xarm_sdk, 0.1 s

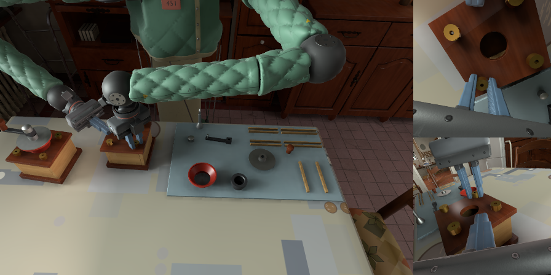R 465 -330 111, 73 66 -19, 67 -74 0, 0. L 541 -243 115, 0 0 -100, -53 85 0, 19. Base. Camera 1078 -175 716, -63 19 -75, 26 97 3
right.set_servo_cartesian([464.6, -330.4, 110.9, 178.5, -79.1, 43.7])
right.set_gripper_position(0)
left.set_servo_cartesian([540.7, -243.3, 114.5, -179.8, -0.1, -148.0])
left.set_gripper_position(144)
base.move(0.0, 0.0, 0.0)

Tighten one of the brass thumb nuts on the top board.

right.set_servo_cartesian([463.9, -332.9, 100.9, 180.1, -77.1, 42.2])
right.set_gripper_position(1)
left.set_servo_cartesian([540.7, -244.1, 114.1, -179.8, -0.1, -175.5])
left.set_gripper_position(66)
